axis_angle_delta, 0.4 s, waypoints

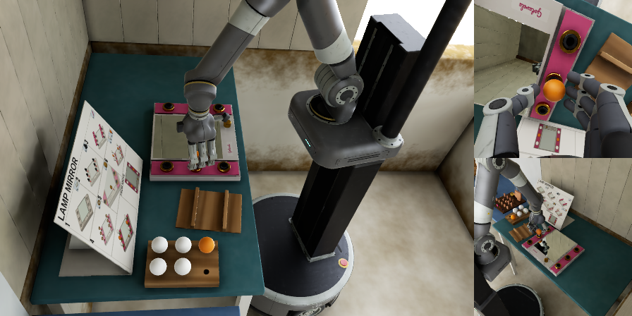R 478 -41 934, 0 0 -100, -6 100 0, 49, tips 0 -37 176, 30 34 178, 0 35 178, -30 34 178. Base. Camera 745 837 1923, -29 -62 -73, -94 31 11

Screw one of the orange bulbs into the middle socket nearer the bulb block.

position: 0.2 0.1 0.0; rotation: 0.00 0.00 1.00 49.6; gripper: 3.8; thumb: 0.0 0.6 0.0; index: 0.0 -0.5 0.0; middle: 0.0 -0.4 0.0; ring: 0.0 -0.5 0.1
base: 0.0 0.0 0.0
